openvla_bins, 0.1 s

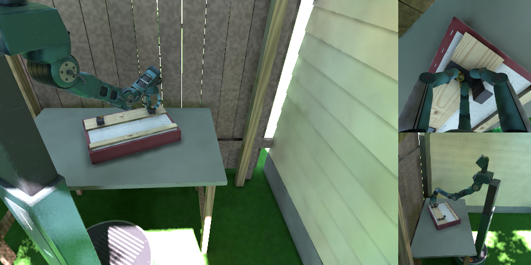R -284 -158 1385, -4 81 59, 51 53 -68, 27, tips 0 -22 153, 18 11 152, -19 11 152. Base. Camera 819, 5 -80 -59

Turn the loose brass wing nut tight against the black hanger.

127 128 126 124 163 151 47 128 128 128 128 128 128 128 128 128 128 128 128
